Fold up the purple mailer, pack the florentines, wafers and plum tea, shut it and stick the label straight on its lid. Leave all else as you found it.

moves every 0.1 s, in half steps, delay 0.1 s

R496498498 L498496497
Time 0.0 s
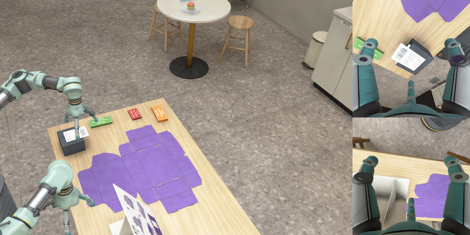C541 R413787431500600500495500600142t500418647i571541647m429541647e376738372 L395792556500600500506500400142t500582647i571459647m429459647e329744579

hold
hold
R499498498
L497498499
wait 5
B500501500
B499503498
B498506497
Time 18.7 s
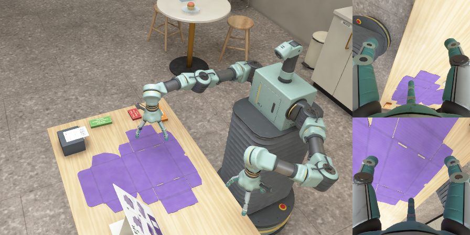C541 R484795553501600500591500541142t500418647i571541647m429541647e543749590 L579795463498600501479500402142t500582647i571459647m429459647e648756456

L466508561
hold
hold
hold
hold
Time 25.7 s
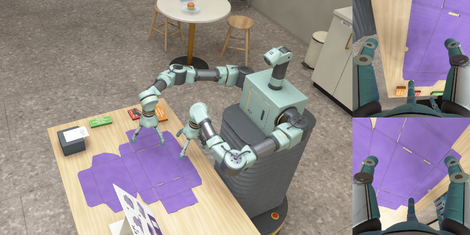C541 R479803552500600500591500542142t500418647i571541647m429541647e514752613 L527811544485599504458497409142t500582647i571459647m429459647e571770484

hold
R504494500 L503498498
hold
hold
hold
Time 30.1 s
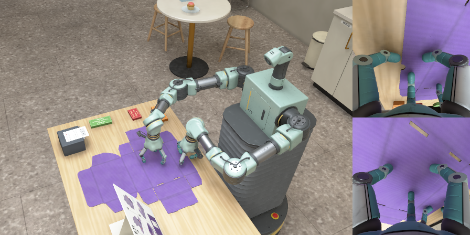C541 R485828540500600500591499542089t500448647i545526647m453527647e515768603 L524832543485599505457498410049t500533633i528483633m472483633e573783483

Ri503501501 L487500494
Rm494502500 L490500494
Rm495502500 L494498497498500504500i499501501
L496496498494498513500i498503501e500488496
Rm497502501 L499492498487498526500e499476491
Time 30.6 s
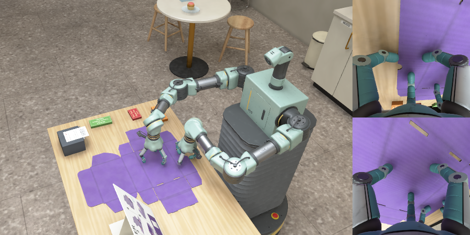C541 R485828540500600500591500542090t500448647i545526646m451527646e515768603 L523831542483599504458496409051t500533633i530481634m472483633e573782483

L499488498485498534500i497505500e501466486
Rm498501501 L502486499483498538500e498460489
Ri503501501 L499482498484498540500e495454496
Ri503502501m499501500 L499480498484498537500i495507499e493448500
L496480498490500527500i494508498e496456498
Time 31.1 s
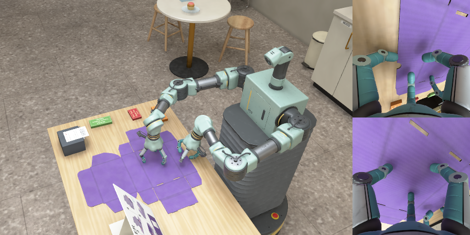C541 R485828539500600500591500542091t500448647i546526646m451527647e515768603 L523828542457590491464474411052t500533633i532480635m472483633e572773481

Rm501501500 L496480498495500515500e498462497
L494478497i492509497e500468496
Rm502500501 L491476496500500500500i491509496e499470498
Rm503500501 L487470494506502487500i497502498e504476491
L479462491514502476500i502496500
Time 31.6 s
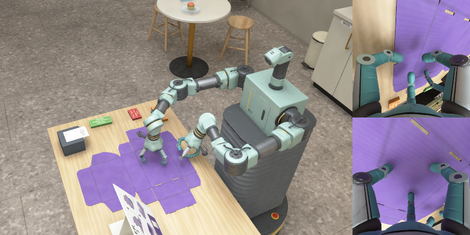C541 R485828539500600500591500542091t500448647i547526646m451527646e515768603 L521824541455589491464472411045t500533633i525489632m472483633e572765481

Ri501503502m504499501 L471460486521504469500i503495501
L468462484526504469500
Rm505499501 L465464483526506481500i502498501
Ri500503501 L467468482521504492500
R503520505m506499501 L467472480516504507500
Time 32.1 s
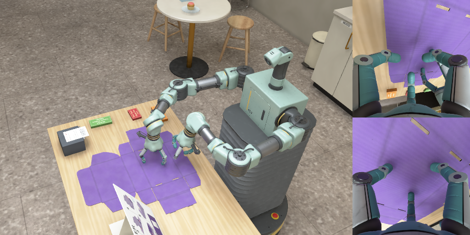C541 R485828539500600501591499542091t500448647i547526647m452527647e515768603 L515816538472596508458495409049t500533633i528484633m472483633e574764478

Ri499503501m506498501 L469476474510506513500
L474482467507508519500
Rm507498500 L477486460503510521500
Ri498504501 L482492457500512521500
Rm508498500 L484498456499514519500
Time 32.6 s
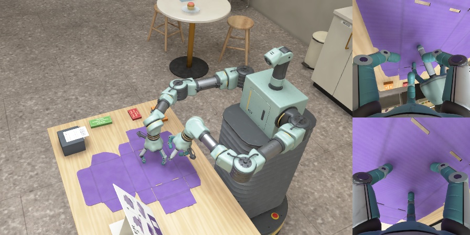C541 R486828539501600500591499543091t500448647i547526647m453527647e515768603 L508813530460590515452493412049t500533633i528483633m472483633e579767471

Ri497504501 L484502456500514516500
Rt500501500i497503500m505498500 L481508460499512514500
Rt500505500i492498500m508496500 L476510463500510512500
Rt500510499i487494499m513493499 L478512469499508510500
Rt500511499i486494499m514492499 L500500488
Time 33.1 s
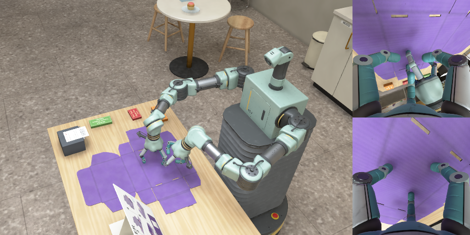C541 R486828539500600500591500542088t500450646i547525646m454526646e515768603 L504814522453586518446488416049t500533633i528483633m472483633e584771466

Rt500506500i488495500m511494500 L532484507500502504500
Rt500500501i492497500m504498500 L558476524
Rt500497501i497499501m500500501 L566478531
Rt500496500i499500501m499501501 L569484532
Rm498502501 L566484531
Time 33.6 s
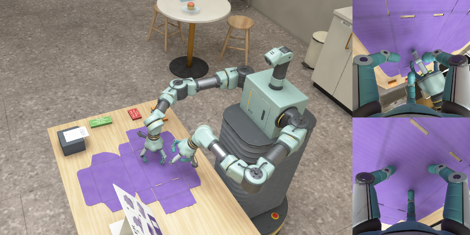C541 R486828539500600500591500542077t500454646i542523646m461522646e515769604 L516811526451585518446487417049t500533633i528483633m472483633e588770462

Rt500495500i500501501m497502501 L560470528
Ri501501501 L548458523
Rm496503501 L530462515
Ri501502501
Rt500497500 L504494502
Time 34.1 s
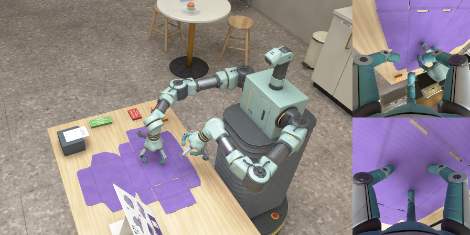C541 R485828539500600500591500542079t500451646i542524645m461523646e515769603 L524805530451585518446487417049t500533633i528483633m472483633e589766461

Rm495503501
Ri502502501
hold
hold
hold
L499500503
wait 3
